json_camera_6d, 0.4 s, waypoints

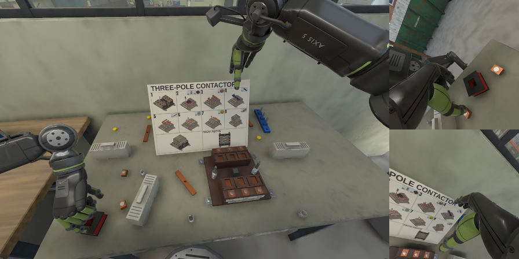R 133 -173 480, 0 72 69, 9 -69 72, 96, tips 15 -12 123, 21 106 124, 4 106 125, -13 107 122, -28 104 102. L -290 231 411, 24 70 68, -1 -69 72, 48, tips 15 -4 125, 15 -90 126, 6 -44 74, -10 -40 66, -21 -39 60. Base. Camera 535, 0 -72 -70
{"right": {"position": [0.133, -0.173, 0.480], "rotation": [-0.996, -0.065, 0.067, 0.093, -0.690, 0.717], "gripper": 0.096, "thumb": [0.015, -0.012, 0.123], "index": [0.021, 0.106, 0.124], "middle": [0.004, 0.106, 0.125], "ring": [-0.013, 0.107, 0.122], "little": [-0.028, 0.104, 0.102]}, "left": {"position": [-0.290, 0.231, 0.411], "rotation": [-0.970, 0.183, 0.161, -0.012, -0.694, 0.720], "gripper": 0.048, "thumb": [0.015, -0.004, 0.125], "index": [0.015, -0.090, 0.126], "middle": [0.006, -0.044, 0.074], "ring": [-0.010, -0.040, 0.066], "little": [-0.021, -0.039, 0.060]}, "base": [0.000, 0.000, 0.000]}

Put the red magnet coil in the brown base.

{"right": {"position": [0.134, -0.173, 0.481], "rotation": [-0.996, -0.066, 0.065, 0.093, -0.690, 0.717], "gripper": 0.096, "thumb": [0.015, -0.012, 0.123], "index": [0.021, 0.106, 0.124], "middle": [0.004, 0.106, 0.125], "ring": [-0.013, 0.107, 0.122], "little": [-0.028, 0.104, 0.102]}, "left": {"position": [-0.319, 0.249, 0.409], "rotation": [-0.962, 0.101, 0.253, 0.115, -0.690, 0.714], "gripper": 0.048, "thumb": [0.015, -0.004, 0.125], "index": [0.015, -0.090, 0.126], "middle": [0.006, -0.044, 0.074], "ring": [-0.010, -0.040, 0.066], "little": [-0.021, -0.039, 0.060]}, "base": [0.000, 0.000, 0.000]}
